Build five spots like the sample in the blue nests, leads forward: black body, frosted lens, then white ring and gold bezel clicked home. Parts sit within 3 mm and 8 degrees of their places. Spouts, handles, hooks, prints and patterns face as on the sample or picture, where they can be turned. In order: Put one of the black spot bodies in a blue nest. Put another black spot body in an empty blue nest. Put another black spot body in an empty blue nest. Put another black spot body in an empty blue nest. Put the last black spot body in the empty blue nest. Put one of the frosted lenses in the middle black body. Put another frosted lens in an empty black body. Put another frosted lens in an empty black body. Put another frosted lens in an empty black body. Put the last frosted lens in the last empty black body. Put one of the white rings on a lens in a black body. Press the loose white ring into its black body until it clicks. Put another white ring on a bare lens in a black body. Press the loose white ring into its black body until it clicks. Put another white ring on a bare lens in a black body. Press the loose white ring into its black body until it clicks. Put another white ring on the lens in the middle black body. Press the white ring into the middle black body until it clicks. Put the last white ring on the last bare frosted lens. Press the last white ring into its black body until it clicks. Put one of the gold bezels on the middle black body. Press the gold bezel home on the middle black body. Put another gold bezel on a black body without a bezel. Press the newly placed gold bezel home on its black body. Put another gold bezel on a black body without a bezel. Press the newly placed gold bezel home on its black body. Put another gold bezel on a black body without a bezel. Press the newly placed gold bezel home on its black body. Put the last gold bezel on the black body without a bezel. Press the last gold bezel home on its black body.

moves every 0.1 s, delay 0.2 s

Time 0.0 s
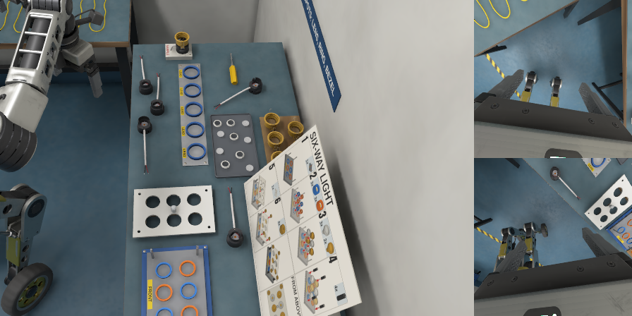C556 R426697428500600500586500450110e417658359 L364719508500600500586500450110e293673518

hold
B500500497
B500500490
B500500481
B500500471
R500500499 B500500462
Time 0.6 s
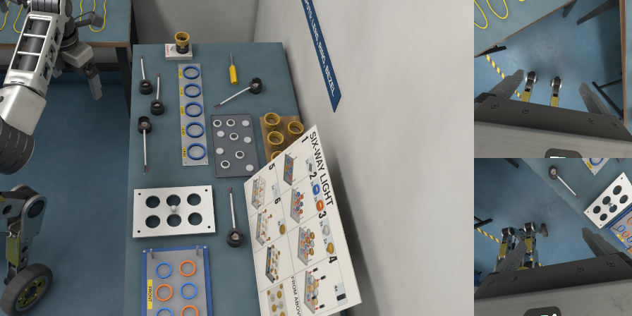C556 R426697426500600500585500448110e416659357 L366719507500600500585500448110e294673518

L501500499 B500500454
R500500499 B500500446
B500500439
B500500434
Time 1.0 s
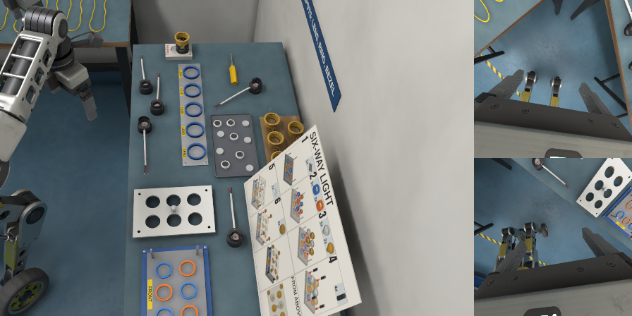C556 R427697407500600500577500436110e406659340 L379719496500600500577500436110e311673518

B500500429
R500500499 B500500425
B500500422
L500500499 B500500421
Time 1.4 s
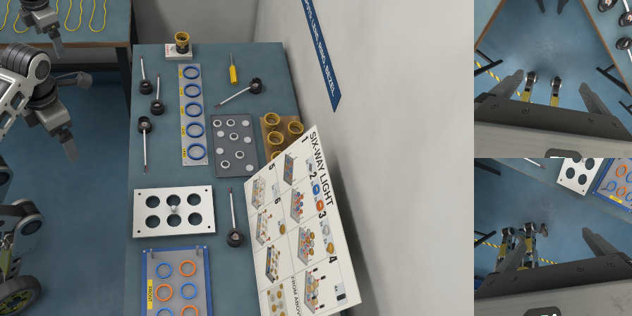C556 R423697381500600500561500421110e388659320 L395719478500600500561500421110e334673514

B500500421
B500500422
B500500424
B500500427
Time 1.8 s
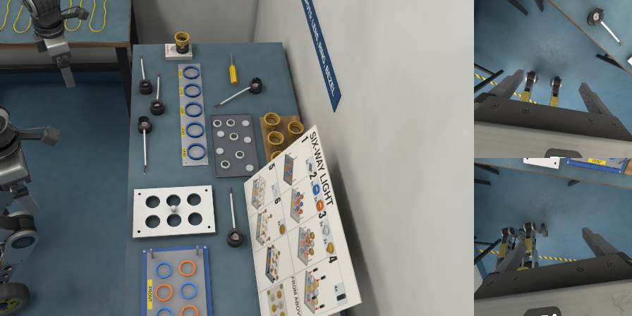C556 R411697353500600500540500408110e363659302 L409719454500600500540500408110e357673504

B500500432
B500500437
B500500444
R500500501 L500500501 B500500451
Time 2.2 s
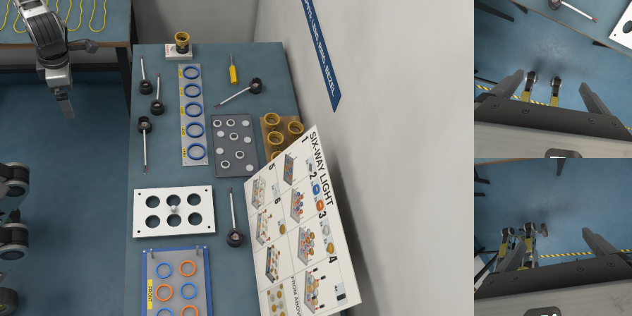C556 R396697331500600500520500402110e338659292 L415719430500600500520500402110e375673490

B500500459
B500500468
R501500500 B500500477
B500500487
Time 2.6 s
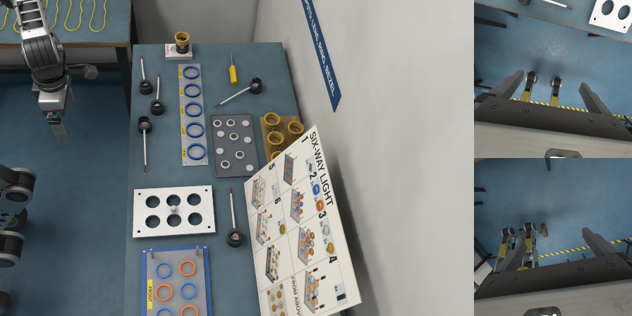C556 R385697320500600500507500400110e322659288 L416719416500600500507500400110e385673480

R501500501 L500500501 B502500495
B510500495
B523500489
L502501500 B537499482
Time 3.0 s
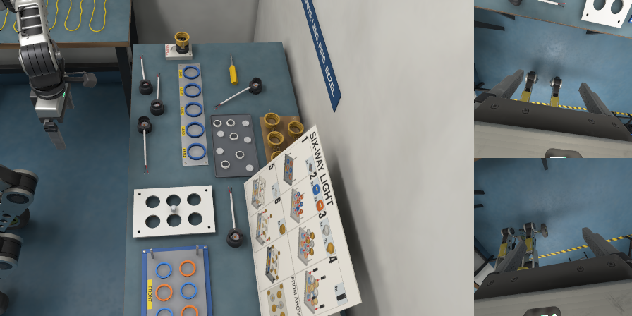C556 R384697318500600500504500400110e321659288 L418719413500600500504500400110e388673478

B548499476
B555499472
R500500499 B559498470
L500500499 B558498470
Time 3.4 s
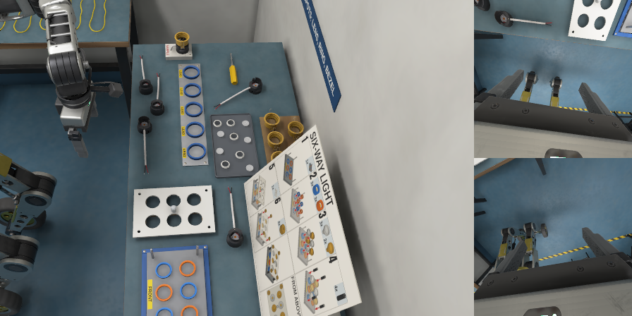C556 R397697313500600500497500400110e332659287 L437719406500600500497500400110e412673473

B554499472
B546499476
B536499482
R499500501 B523500489
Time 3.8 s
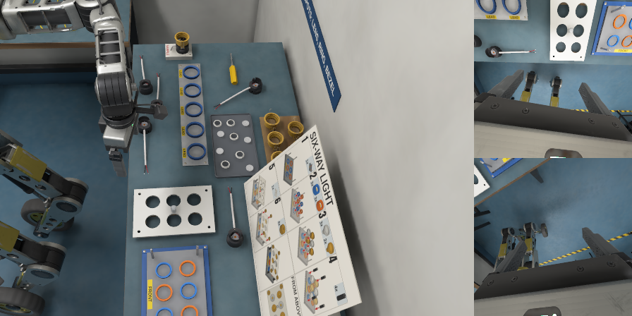C556 R412697305500600500489500401110e345659285 L461719394500600500489500401110e441673463

B510500496
R499499501 B508500505
B518500514
B533501524
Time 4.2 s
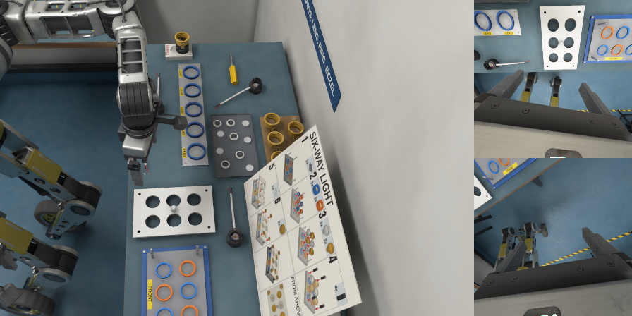C556 R417697304500600500487500401110e350659285 L467719391500600500487500401110e449673461

L504502501 B546501532
R502500501 L502501502 B555502538
B559502541
B559502541
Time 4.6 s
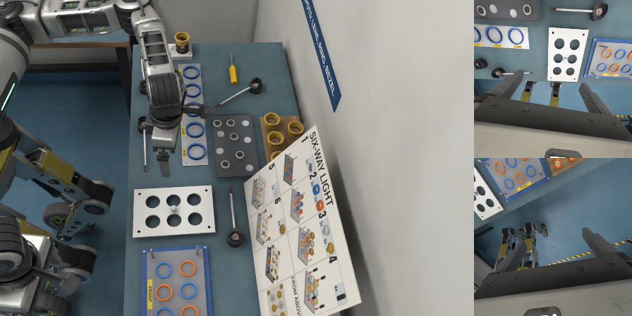C556 R446697308500600500496500400110e380658283 L487719400500600500496500400110e462673468

R500500500 B556502539
B549502534
B538501527
B525501518
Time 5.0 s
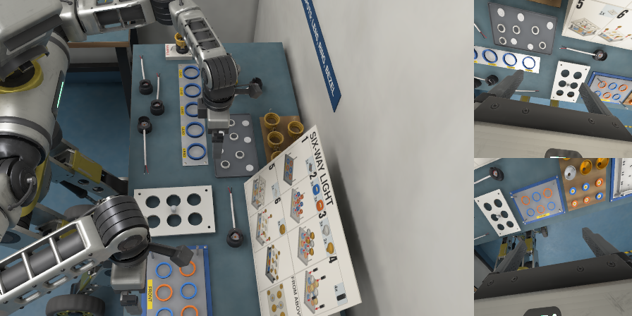C556 R483697318500600500508500400110e420658285 L512719415500600500508500400110e479673478

R497499499 L498499498 B511500509
hold
hold
hold
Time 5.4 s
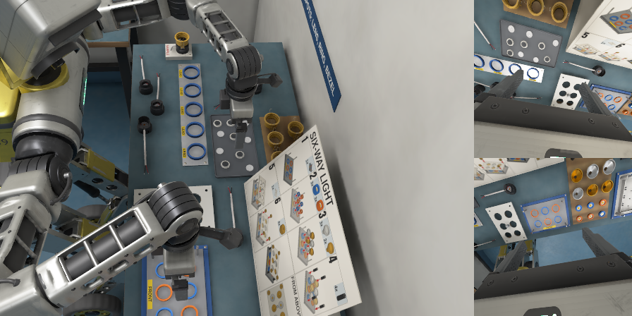C556 R492697322500600500512500401110e431658287 L519719419500600500512500401110e484673482

hold
hold
hold
L488504507500507502460
L474509515500514504460
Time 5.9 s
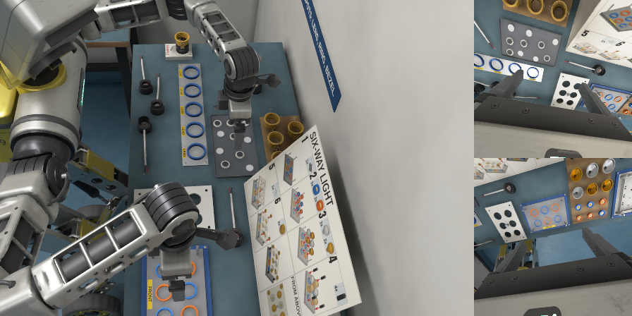C556 R492697321500600500512500401110e431659286 L518719419500600500512500401110e484673481

L464512522500521506460
L459514524501526507474
L457516525502528508500
L456517526503529508500
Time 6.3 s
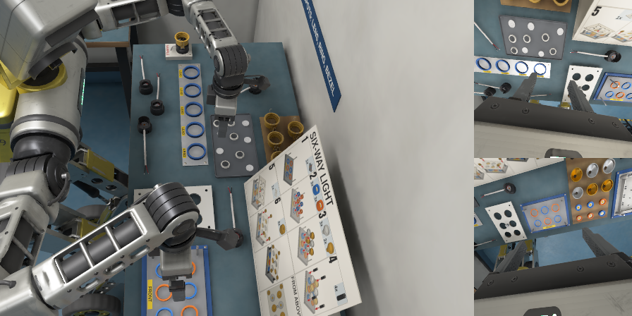C556 R492697321500600500512500401110e431659286 L506723426494600501487500401048e481678492

L456517526504529508500e492508520
L457518525504528507500e492504517
L458520524505528506500e493496513
L458521525506529506500e495500509
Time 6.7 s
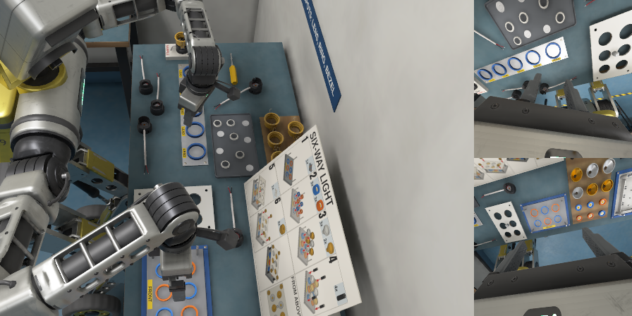C556 R492697321500600500512500401110e431659286 L487731436485598510446500416045e477681502

L459522525506529506500e496506507
L460526524507528505500
L462529522507528504500e503506494
L466531519507527503500e507502488
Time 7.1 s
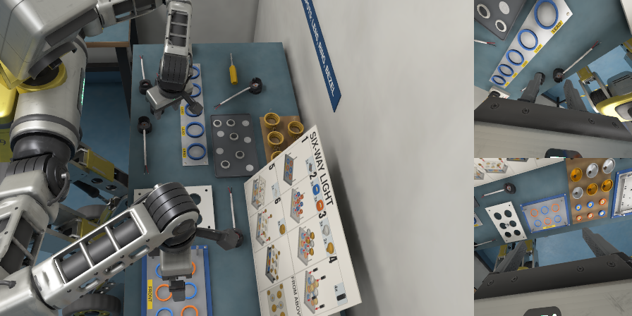C556 R492697321500600500512500401110e431659287 L468741447485596525415500447045e475683505

L475531514506522502500
L486528509505517501500
L494516504502509501500
hold
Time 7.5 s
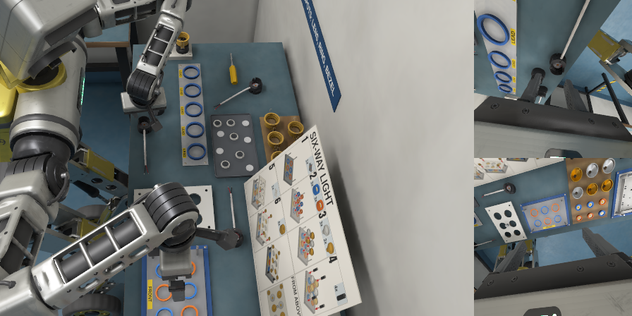C556 R492697321500600500512500401110e431659286 L455752454492592538402500478045e478686501

L500500499500500500500
hold
hold
L500510502
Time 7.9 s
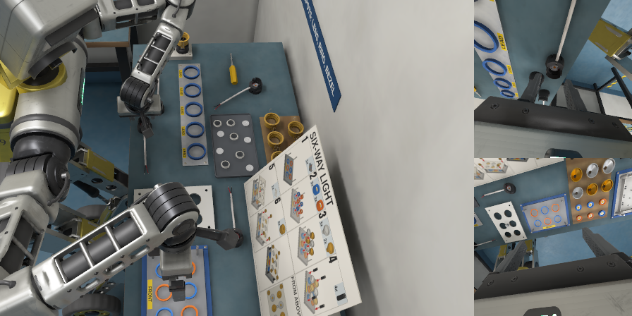C556 R492697321500600500512500401110e431659286 L454757454495591540401500487045e479688498

L500519503
L500520502
L500515500
L500510500
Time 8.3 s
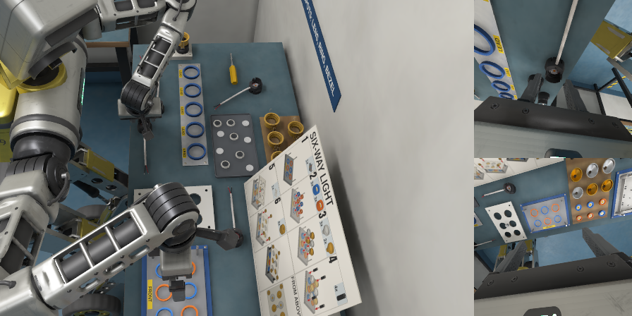C556 R492697321500600500512500401110e431659286 L454762455494591540401500487045e478692499

L500505500
hold
hold
L500500500500500500481
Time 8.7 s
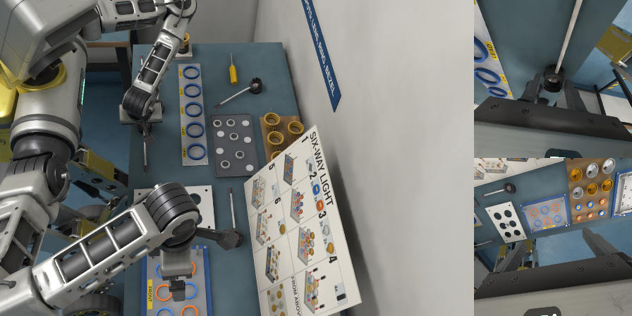C556 R492697321500600500512500401110e431659286 L454766455494591540401500487045e478694498

hold
hold
hold
hold
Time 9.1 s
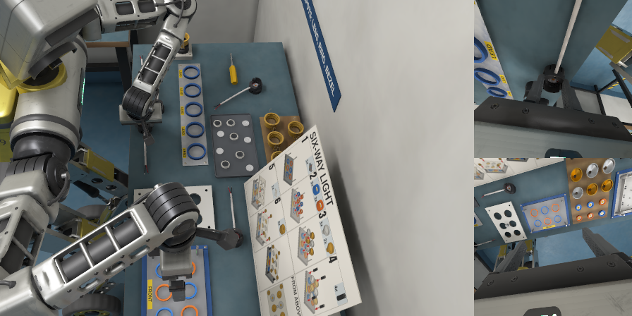C556 R492697321500600500512500401110e431659286 L454766455494591540401500487034e478694498

L500500500500500500490
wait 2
L500494500
L502488499500502500500
L510485497500510500500
L519484495500519500500
L526486494500529500500
